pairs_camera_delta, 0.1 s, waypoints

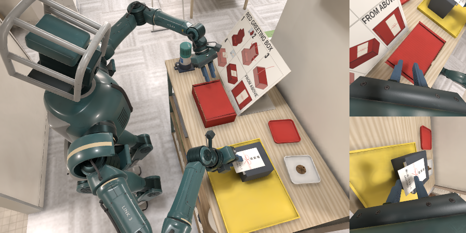R 225 167 818, 72 21 67, 65 -53 -54, 34. L 163 -180 1003, 36 80 48, -77 55 -34, 27. Base. Camera 878, -2 -54 -84

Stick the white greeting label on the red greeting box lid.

R: position x=+1 y=-2 z=-3 rotation rx=-0.1 ry=-0.1 rz=-0.1 grip=-19 | L: position x=+0 y=+0 z=+0 rotation rx=+0.0 ry=-0.1 rz=-0.1 | base forward=+0 left=+0 turn_left=+0.0
